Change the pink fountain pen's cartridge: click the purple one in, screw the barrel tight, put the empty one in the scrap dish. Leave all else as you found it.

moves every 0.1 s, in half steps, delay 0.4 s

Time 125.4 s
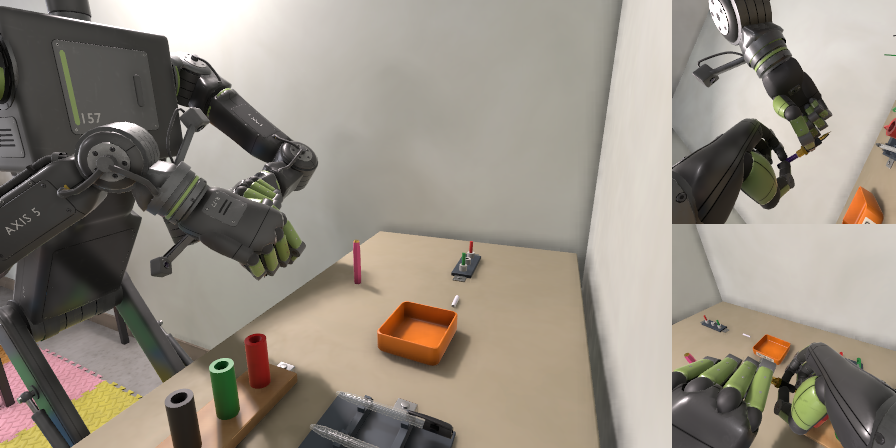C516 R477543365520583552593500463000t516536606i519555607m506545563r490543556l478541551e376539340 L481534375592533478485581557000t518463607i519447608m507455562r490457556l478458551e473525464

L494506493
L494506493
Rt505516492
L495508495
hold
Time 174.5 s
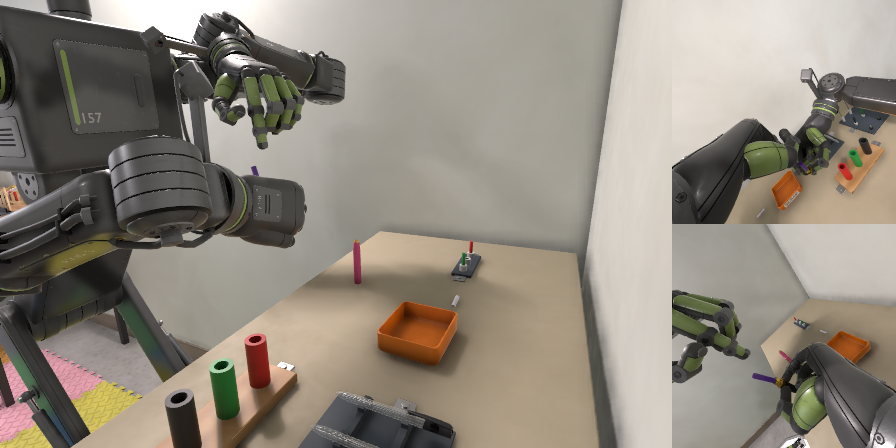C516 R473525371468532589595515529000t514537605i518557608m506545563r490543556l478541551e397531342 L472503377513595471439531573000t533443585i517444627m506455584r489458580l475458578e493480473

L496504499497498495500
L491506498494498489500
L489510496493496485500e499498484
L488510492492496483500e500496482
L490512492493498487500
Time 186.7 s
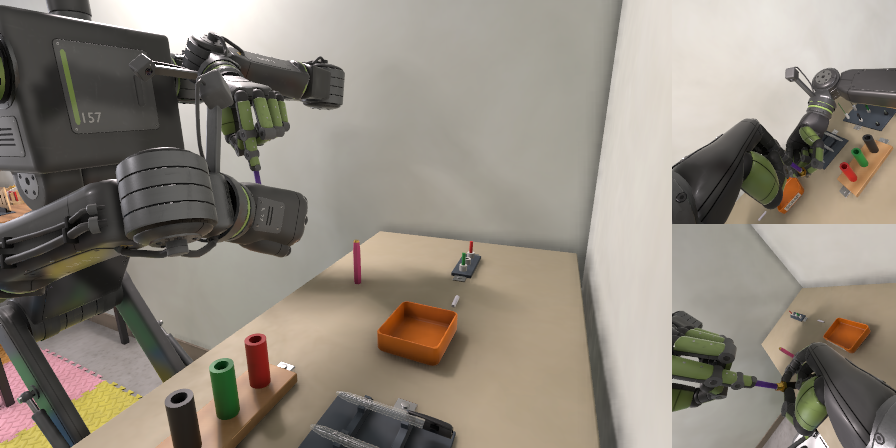C516 R474525372467522592592528526000t508538604i519555608m506545563r490543556l478541551e397531342 L472510374521593472440536572000t521456580i517451625m506456574r490460567l477461560e492483468

hold
Li498492502
hold
R498492502505496493500 L498514502i498491502
R498494502509494486500
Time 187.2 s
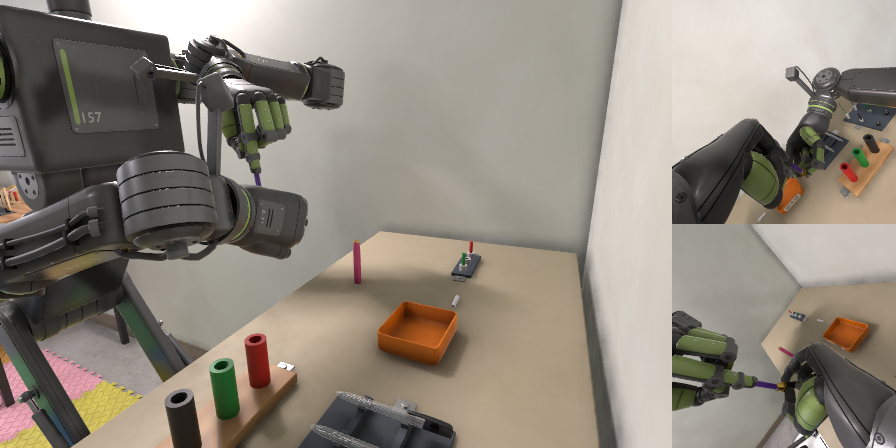C516 R474526372467522592592528526000t508539604i519555608m506545563r490543556l478541551e397532342 L472511373521593471440536572000t521456580i517453624m506456574r490460567l477461560e492483468

R500494502512492481500 L500514502i498491502
R498496502516490478500t510514491 L501512504i498490502
R498496502520488477500
R498496500518490478500e515492501
R498496502513492483500
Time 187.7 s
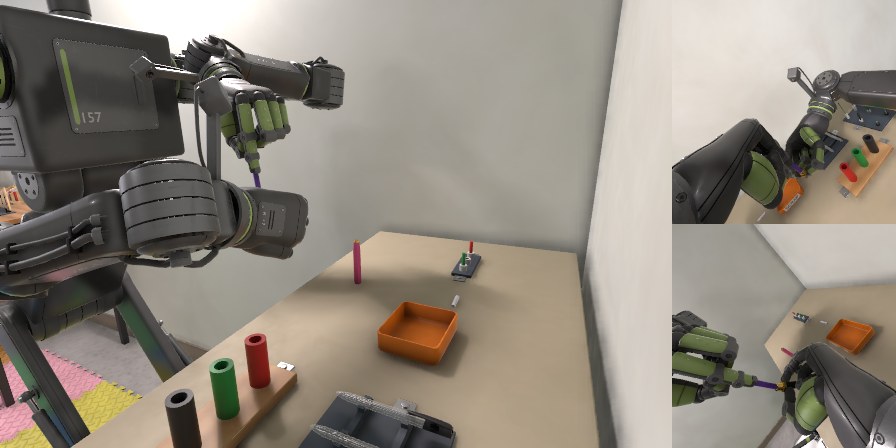C516 R474526372466519592593522530000t508538605i519555608m506545563r490543556l478541551e398532344 L472511373521593471440536572000t521456580i517452624m506456574r490460567l477461560e492483468

R498496500508494488500e507490492 L500512502
R498496502505498493500 L500510502
R498496500 L501508504
L501506504
L499506504
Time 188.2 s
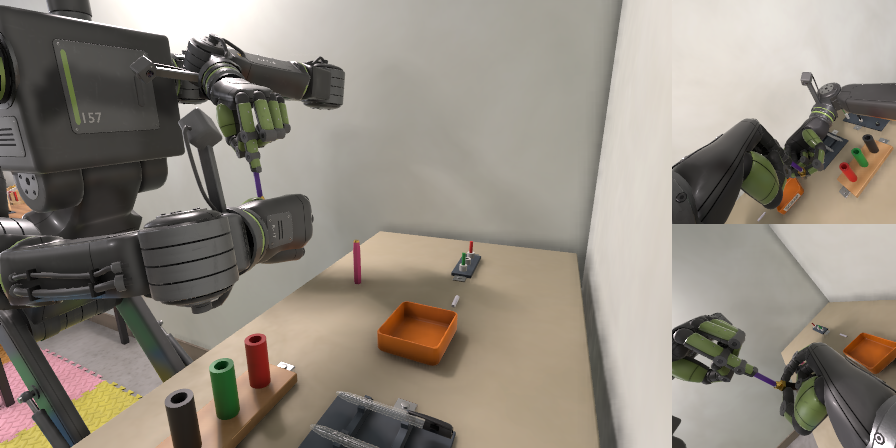C516 R474526372461512591592501539000t510538605i519555608m506545563r490543556l478541551e401531345 L472510374521593471440536572000t521456580i517450625m506456574r490460567l477461560e492483468

hold
hold
L500508502
Li499495501
R498498500500500500500
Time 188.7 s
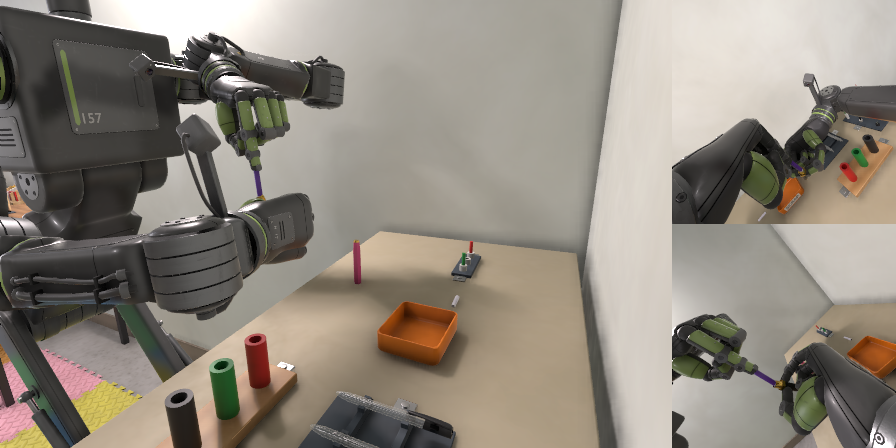C516 R474525372461512591592499540000t511537605i519555608m506545563r490543556l478541551e401531345 L472510374521594472440535572000t521456580i517448626m506456574r490460567l477461560e492483467

R496500501497500507500 L501508504
R496500501493502514500 L501506504i499496501
R496500501490502521500
R496502499490502522500 L500506502i499497500
R496502499490502521500 L500506502
R496500501491502516500 L498504502
R496500501494502509500 L498500502i499498500
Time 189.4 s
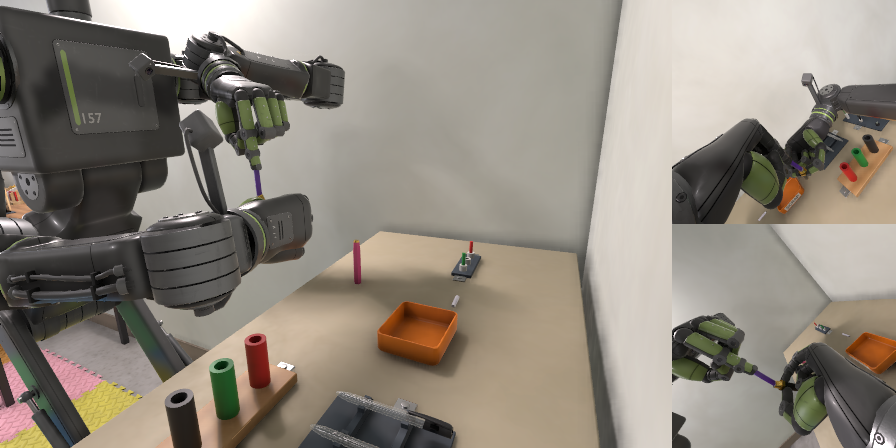C516 R474525372460512591592505539000t511537605i519555608m506545563r490543556l478541551e400531344 L472510374521594472440535572000t521456580i517448626m506456574r490460567l477461560e492483468

L497494503
L497490503
R498502502500500500500 L498488502
L500490502504500501500i500499500
L500494500509500506500i500501500
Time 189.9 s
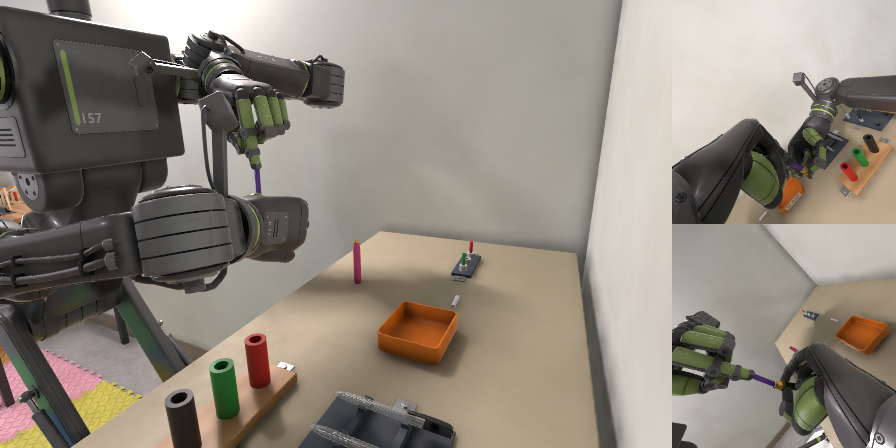C516 R473525372460512591590523537000t511537605i520555608m506545563r490543556l478541551e399530341 L472509374521594472440535572000t521456580i517450625m506456574r490460567l477461560e492482467

L499494496512500510500
L501492496515500511500
L501492496514500509500e499468486
L500496498512500508500
hold
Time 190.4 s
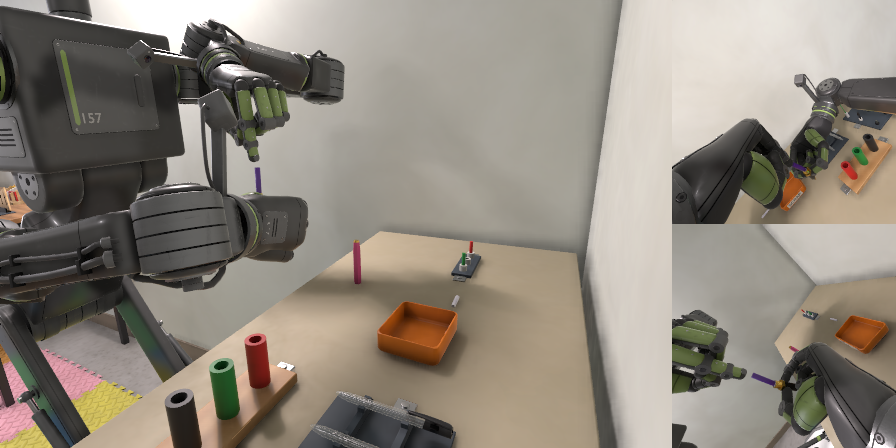C516 R473525372460512591590523537000t512537605i520555608m506545563r490543556l478541551e399530341 L472507374518596477439530573000t521456580i517453624m506456574r490460567l477461560e492479466

hold
hold
hold
hold
R500502502
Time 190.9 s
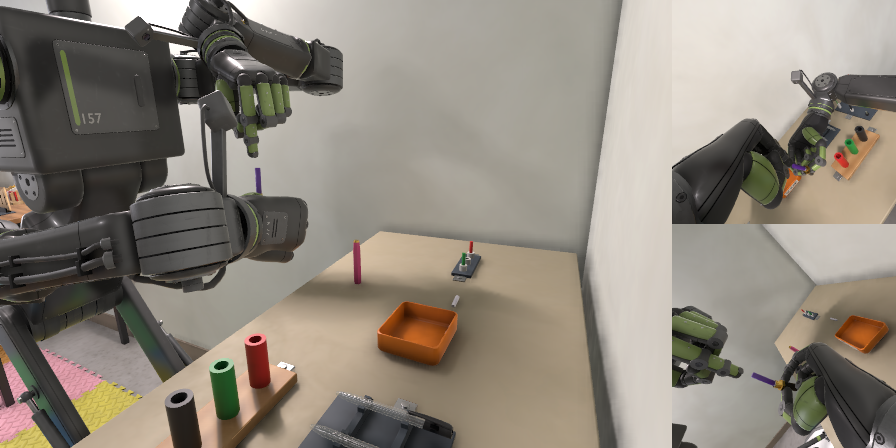C516 R473525372460511591590523537000t512537605i520555608m506545563r490543556l478541551e399530341 L472505373511598486437518576000t521456580i517452625m506456574r490460567l477461560e492475464

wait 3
Lt500499502i499497501
Lt499501518i498483504
Lt497519538i497463504l501500499
Lt496542540i499453499
Lt496552524
Lt498539506i501481497l501500500
Lt499518499i500489497
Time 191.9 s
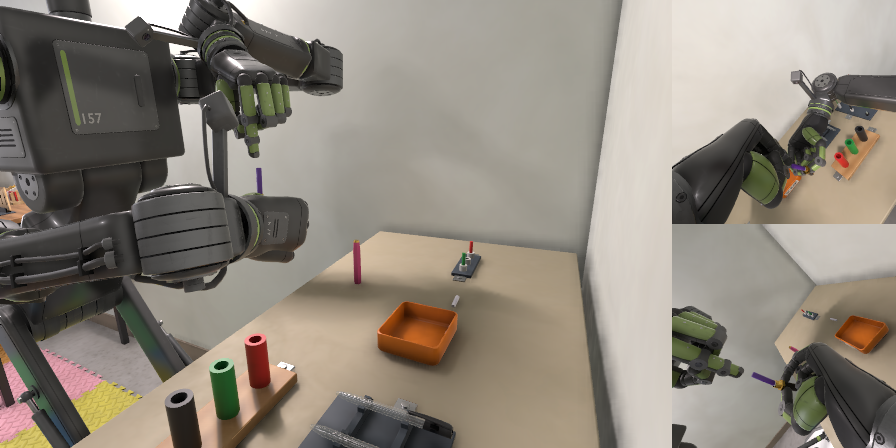C516 R473525372460512591590523537000t512537605i520555608m506545563r490543556l478541551e399530341 L472505373512598486437518575000t520456591i516442627m506456574r490460567l477461560e492476464

Lt500507498
hold
hold
L500502502500500502500t500487501i500514501
L500504502499500504500t499482502i500518502
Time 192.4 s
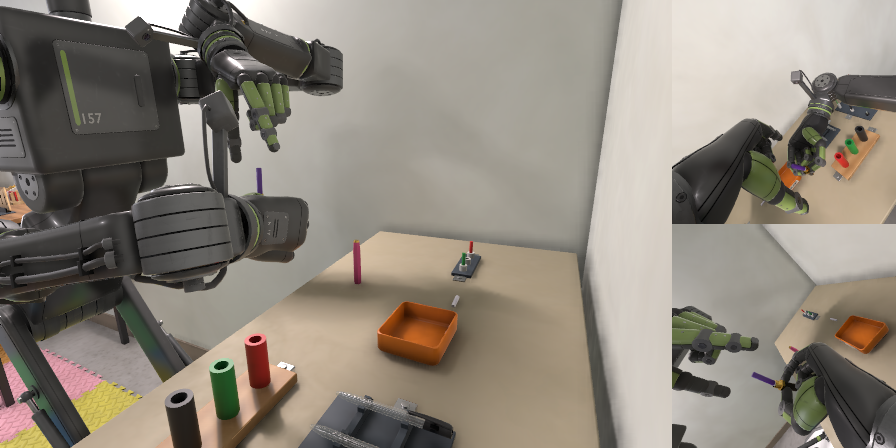C516 R473525372460512591590523537000t512537605i520555608m506545563r490543556l478541551e399530341 L472505373512598486437518575068t515510624i515397625m506456574r490460567l479461559e492476464

L502506502495502507500t499484501i500515501
L503508503494502509500t500487500i500513500
L505510503494502511500t500488500i500512500
L502510502493502514500t500486500i500512500
Rt505516489i502485490 L504512501493502514500t500489500i500512500
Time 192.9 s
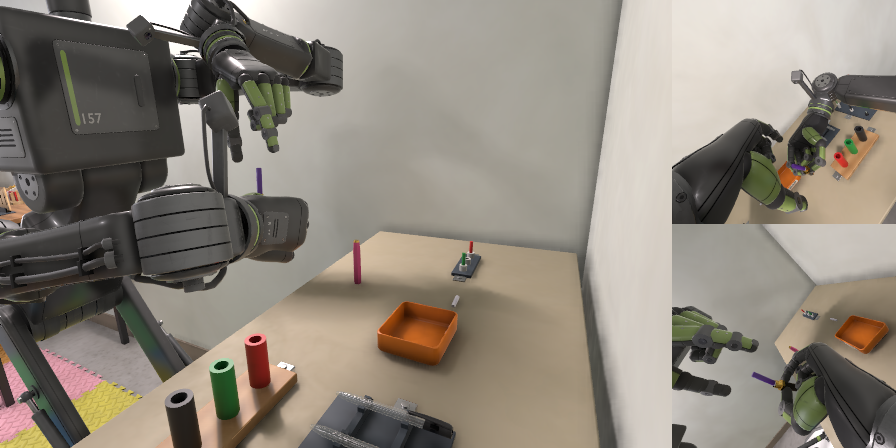C516 R473525372460512591590523537000t512537605i520555608m506545563r490543556l478541551e399530341 L472505373509598485437517575050t515498624i515410625m506456574r490460567l479461559e492477465

L505510503493504514500t500491500i500511500
L505510503493504514500t500492500i500505500
L502510502493502514500t500498500i500504500
L502512502494502511500t500496500
L502512502496502509500t500497499i500506499r500500499
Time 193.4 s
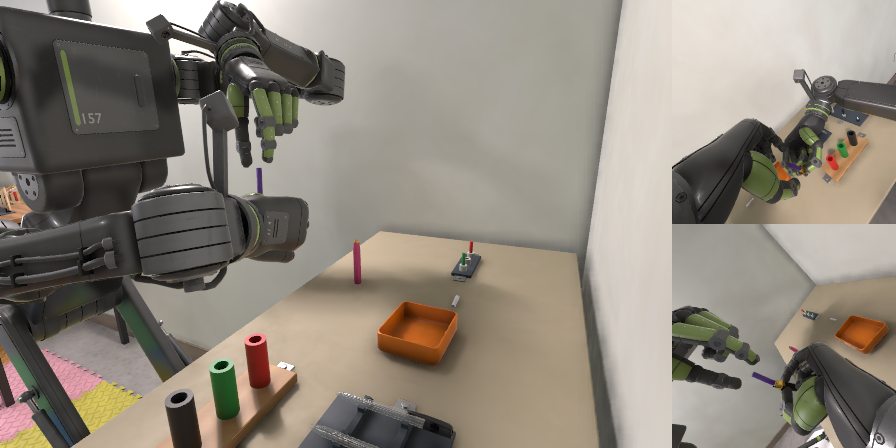C516 R473525372460512591590523537000t512537605i520555608m506545563r490543556l478541551e399530341 L473507373499598480437515576025t515481625i515426625m506456574r490460567l479461559e492481469

L500514500t501488497i501513497m500500497r500500497l500500498
L500514498498500502500t500496499i500505499m500500499r500500499l501500500
L498514498t500502501i500496501m500500501l500500501
L498514500i499492502r500500501
L498514500
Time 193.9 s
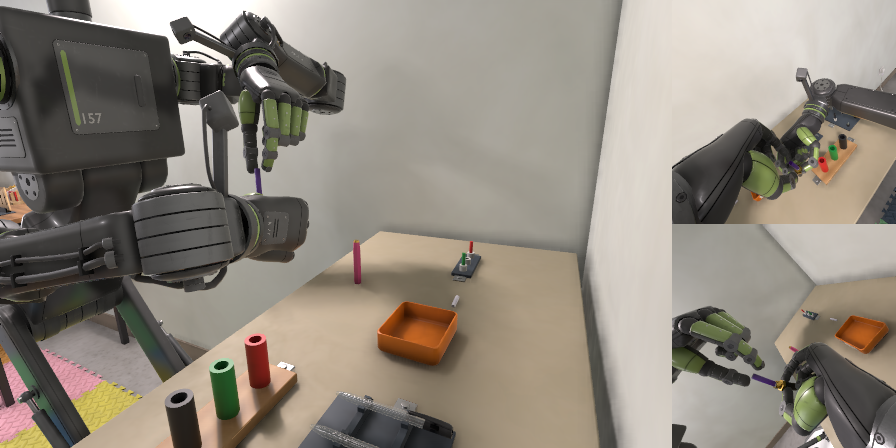C516 R473525372460512591590523537000t511537605i520555608m506545563r490543556l478541551e399530341 L474510373487596474437512577012t515473624i515435625m506457574r490460566l479461559e492486475

L498512500
L498512498
L498514498
L498514498
L498514498
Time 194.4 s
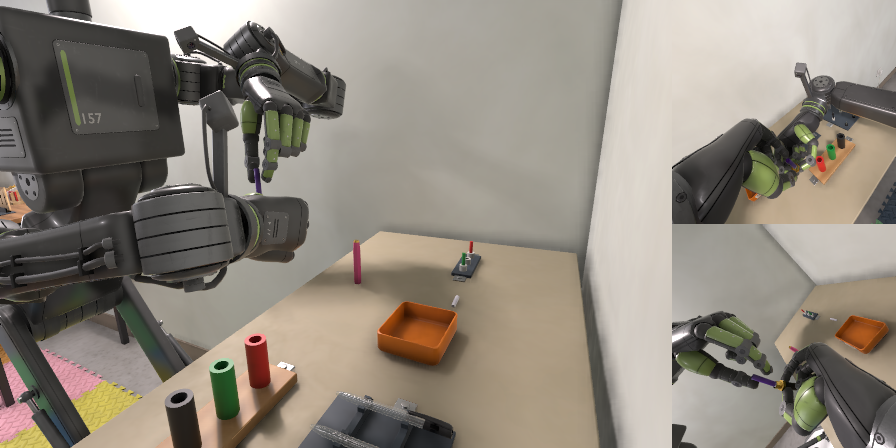C516 R473525372460512591590523537000t511537605i520555608m506545563r490543556l478541551e399530341 L474514372486596474437512577012t515473624i515434626m506456575r490460566l478461560e492488475

L498514500
L498512500
L500510500
L500508498
L498506500
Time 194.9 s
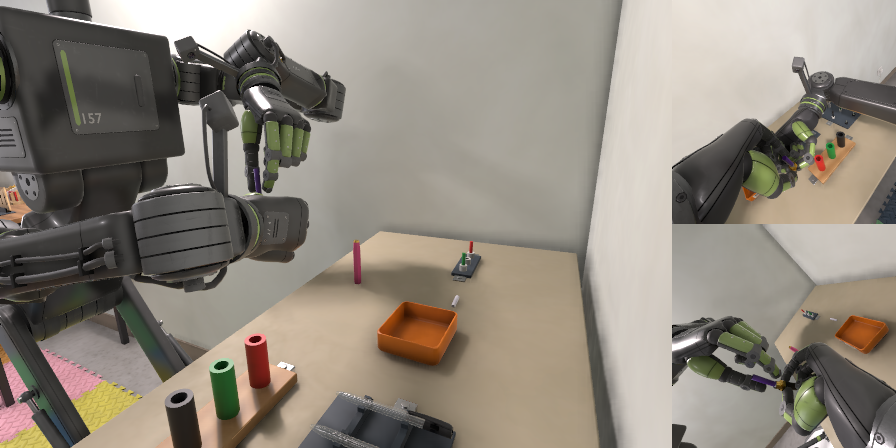C516 R473525372460512591590523537000t511537605i520555608m506545563r490543556l478541551e399530341 L474517372486596474437512577013t515473625i515434626m506456575r490460566l478461560e492490474

hold
hold
hold
hold
L498504498
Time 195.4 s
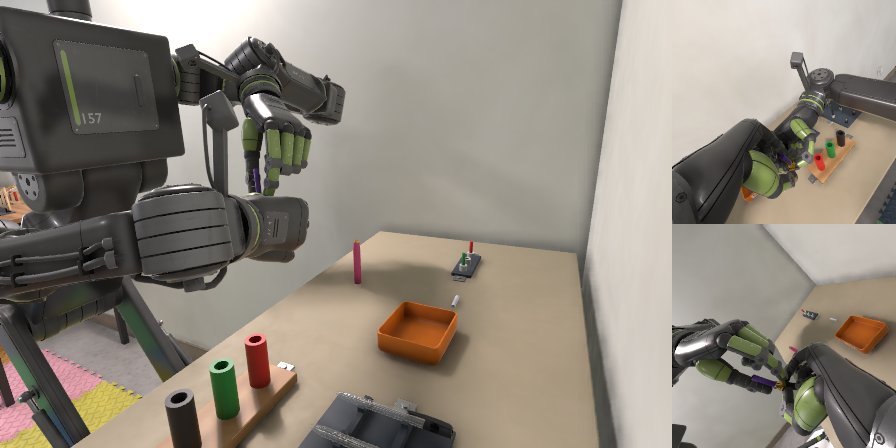C516 R473525372460512591590523537000t510537605i520555608m506545563r490543556l478541551e399530341 L474519371486596474437512577013t515473625i515434626m506456575r490460566l478461560e491491474

L497506497
L495506497
L496506499
hold
hold
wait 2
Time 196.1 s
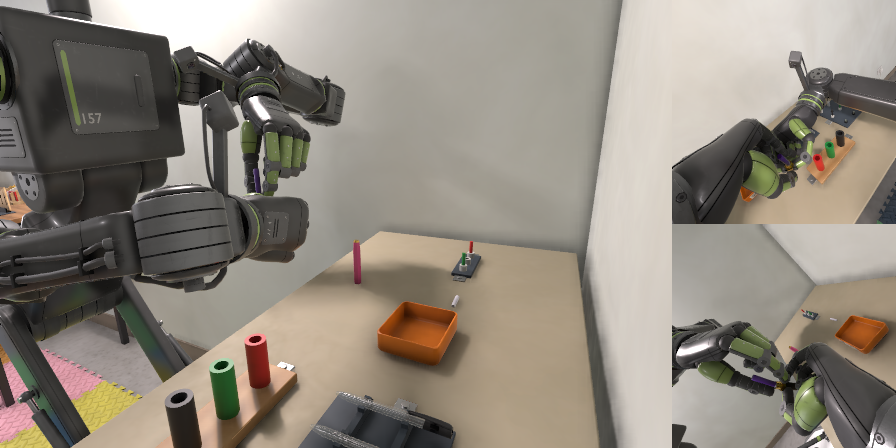C516 R473525372460512591590523537000t510537605i520555608m506545563r490543556l478541551e399530341 L473519371486596474437512577013t515473625i515434626m506456575r490460566l478461560e491492474

Lt500494500i500506500
hold
Lt500494500i501506500
Lt500495500i501506500
Lt500495500i501506500
Lt500495500i501506500
Lt500497499i500504499
Lt500492497i501509496m500500498r500500499l501500499
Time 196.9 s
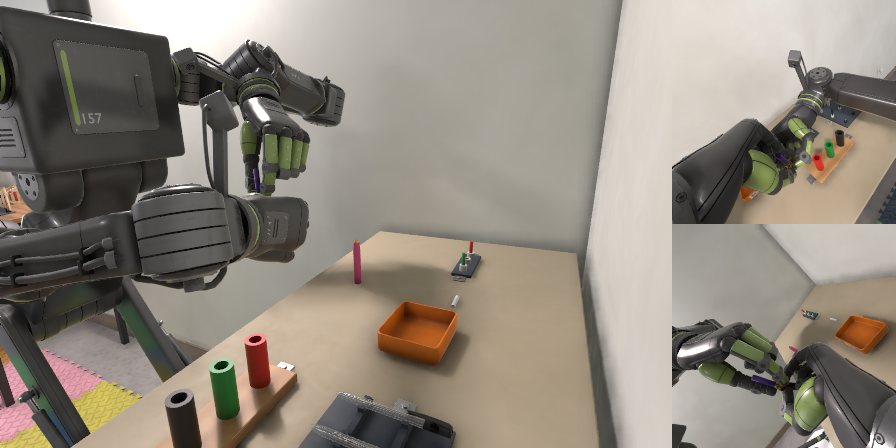C516 R473525372460512591590523537000t510537605i520555608m506545563r490543556l478541551e399530341 L473520371486596474437512577004t515467625i516440626m506456575r490460566l478461560e491492474

Lt501487495i502514494m500500497r500500497l501500497
Lt502485495i503515494m500500497
Lt501486495m500500497r500500497l501500497
Lm500500497r500500497l501499497
Lm500500497
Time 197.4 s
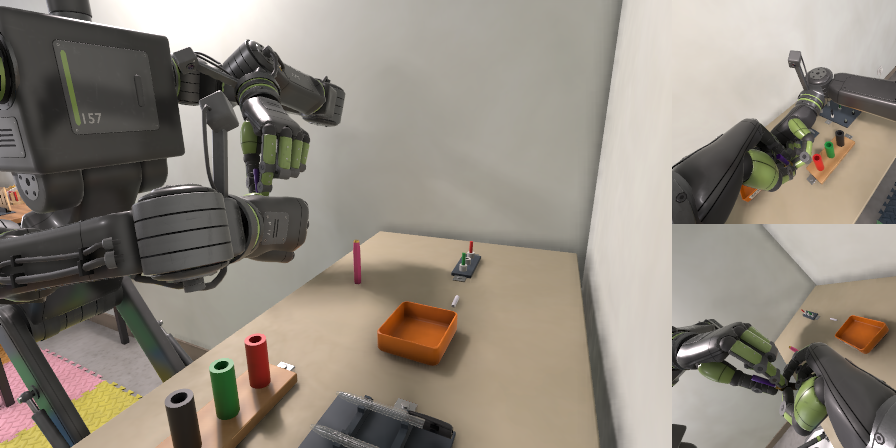C516 R473525372460512591590523537000t510537605i520555608m506545563r490543556l478541551e399530341 L473520371486596474437512577000t515464625i516444626m506456574r490460565l479461559e491492474

Lm500500497r500500497l500500498
Lm500500497r500499497l500500498
hold
Lt501487495m500500497r500499497l500499498
hold
L498500500
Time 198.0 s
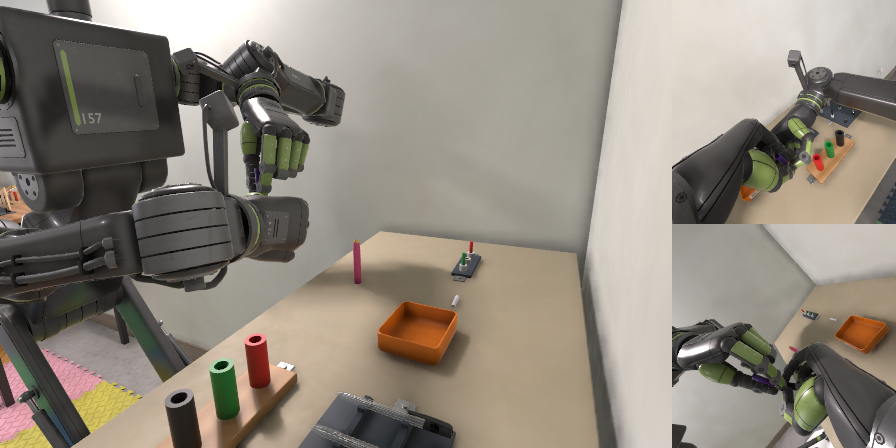C516 R473525372460512591590523537000t511537605i520555608m506545563r490543556l478541551e399530341 L473520371486596474437512577000t515463624i517444626m506456568r490460560l479460554e491492474

Lt502487496m500499498r500499499l500499499
hold
L498500502
hold
Rt504508496i501492496
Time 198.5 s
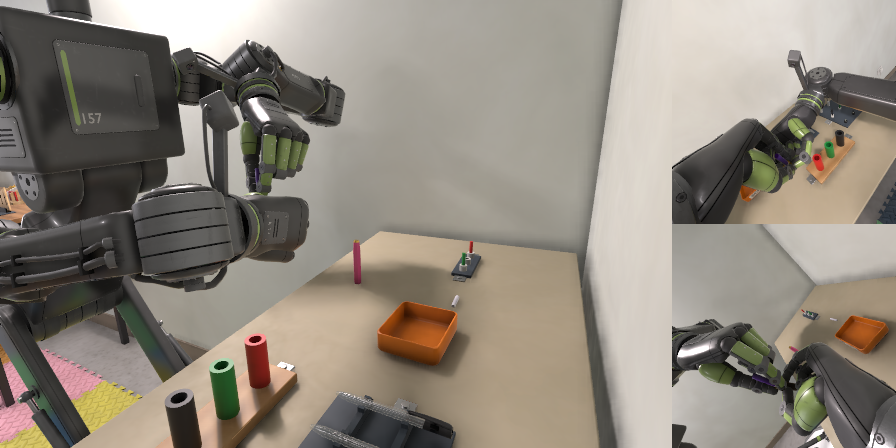C516 R473525372460512591590523537000t511537605i520555608m506545563r490543556l478541551e399530341 L473520370486596474437512577000t515463624i517444626m506456564r490459557l478459552e491492473

Rt499500500i500499500
Rt500498500i500502500
Rt500496501i500504500
Rt502490500i499511499m500499503r500499502l500499502
Rt503486501i498516499m500499506r500498504l500499504
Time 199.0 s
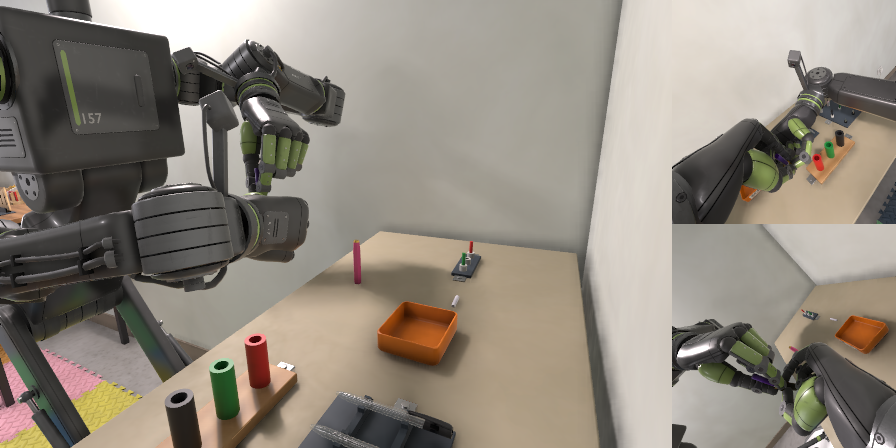C516 R473525372460512591590523536000t511537605i520555608m506545563r490543556l478541551e399530341 L473520371486596474437512577000t516464624i517445625m506455563r490458556l478458551e491492473

Rt505491500i498510499m500498507r500499503l500499503
Rt504497501i498504500m500499507r500499506l501499505
Rt503501500i499499500m500500505
Rr500499505l501499504
Rl500500502 Lt503486495i501513495r499499499
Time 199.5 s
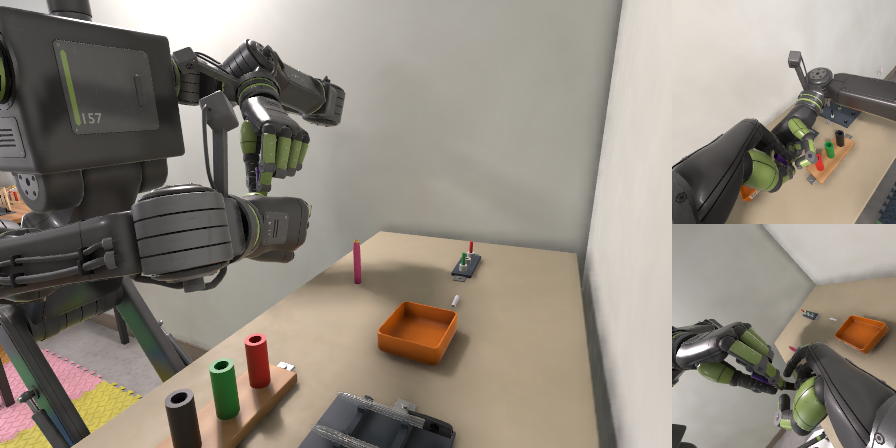C516 R473525372460512591590523537017t513524606i518569608m506544567r490541559l478540554e399530341 L473520371486596474437512577000t515463624i518445625m506455563r490458556l478458551e491492473

Rm500500501
Rr500500501
hold
R501500496
R504500489
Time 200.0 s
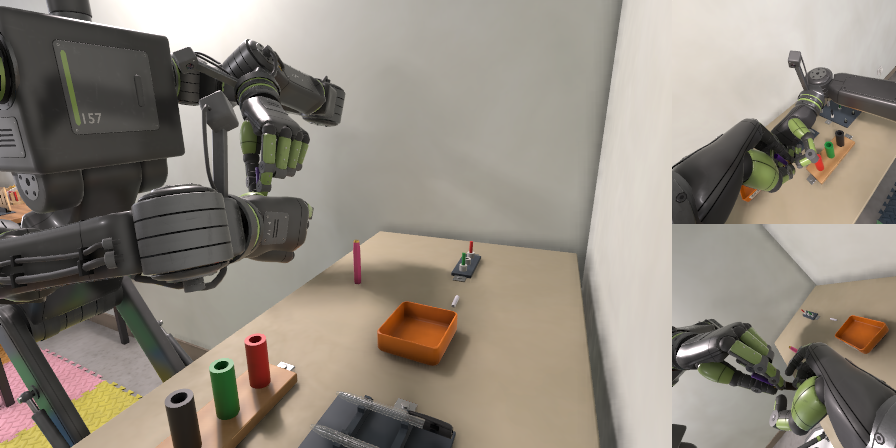C516 R473525372460512591590523537018t516524606i517570608m506544573r490540565l479539559e399530341 L473520371486596474437512577000t516463624i517445625m506455563r490458556l478458551e491492473

R506500482502500498500
R508500480503500495500
R508500480506498491500
R506502482509498484500
R507504484513498477500
